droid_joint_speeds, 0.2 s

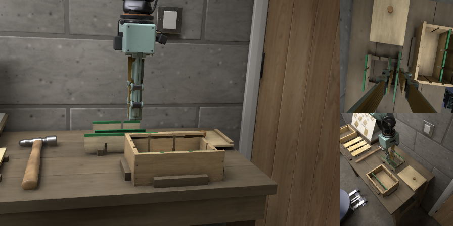R joints 30 43 99 -1 40 61, 713 -407 122, -3 0 -100, -100 0 3, 19. Torso joints 148. Camera -332 -217 389, 93 -26 -25, -26 -97 6

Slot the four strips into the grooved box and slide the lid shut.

[-0.25, 0.20, -0.48, 0.00, 0.26, 0.30, 0.89, 0.000]
